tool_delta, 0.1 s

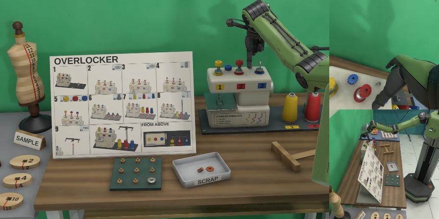R 289 619 1472, 0 100 0, 30 0 95, 72, tips 15 -12 123, 15 105 123, 7 44 74, -10 40 66. Base. Camera 856, -1 48 87, 100 3 0

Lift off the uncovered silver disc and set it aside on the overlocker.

R495496501500500503486t500510501i500483500m500500500r500500500 B500500500
